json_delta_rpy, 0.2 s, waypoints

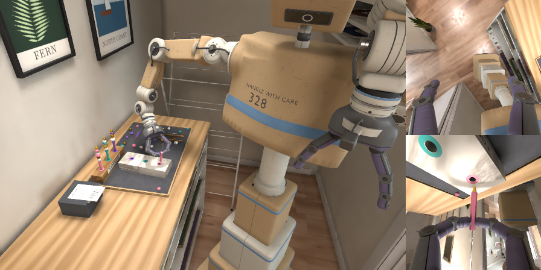R 190 -436 117, 22 72 -65, -96 29 0, 6, tips 0 -12 130, 0 10 130. L 333 237 496, 0 0 -100, 0 -100 0, 126, tips 0 75 146, 0 -74 147. Base. Camera 758 264 806, -65 -53 -54, -65 76 4

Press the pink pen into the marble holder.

{"right": {"position": {"x": -1.1, "y": -1.4, "z": -3.5}, "grip": 0.00, "thumb": {"thumb_x": 0.0, "thumb_y": 1.4, "thumb_z": -0.4}, "index": {"index_x": 0.0, "index_y": -2.9, "index_z": -1.3}}, "left": {"position": {"x": 0.2, "y": -0.3, "z": 0.0}, "rotation": {"roll": -0.1, "pitch": 0.0, "yaw": 0.0}}, "base": {"forward": 0.0, "left": 0.1, "turn_left": 0.0}}
